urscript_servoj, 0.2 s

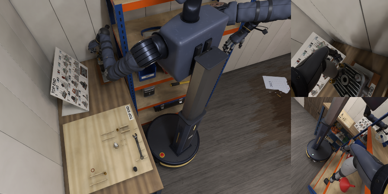R joints 72 143 -118 115 124 -70 -132, 17 -466 243, 0 0 -100, 13 99 0, 96, tips 15 -12 123, 21 106 124, 4 106 125, -13 107 122, -28 104 102. L joints 36 19 -29 79 -2 -85 63, 645 271 188, 2 0 -100, -75 -66 -2, 29, tips 15 -24 124, 24 -69 126, 7 -69 125, -10 -40 66, -21 -39 60. Torso joints 931. Base. Camera -430 560 1135, 47 -30 -83, -59 -81 -4
servoj([1.2573, 2.4938, -2.0557, 2.0135, 2.1562, -1.2181, -2.3003]) # right
rq_move(0) # right
set_thumb([0.015, -0.012, 0.123]) # right
set_index([0.021, 0.106, 0.124]) # right
set_middle([0.004, 0.106, 0.125]) # right
set_ring([-0.013, 0.107, 0.122]) # right
set_little([-0.028, 0.104, 0.102]) # right
servoj([0.6278, 0.3325, -0.5084, 1.3737, -0.0305, -1.4917, 1.0919]) # left
rq_move(177) # left
set_thumb([0.015, -0.024, 0.124]) # left
set_index([0.024, -0.069, 0.126]) # left
set_middle([0.007, -0.069, 0.125]) # left
set_ring([-0.010, -0.040, 0.066]) # left
set_little([-0.021, -0.039, 0.060]) # left
set_torso([0.931])
set_base([0.000, 0.000, 0.0000])

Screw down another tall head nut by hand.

servoj([0.6289, 0.3317, -0.5094, 1.3718, -0.0292, -1.4931, 1.0899]) # left
rq_move(178) # left
set_thumb([0.016, -0.024, 0.124]) # left
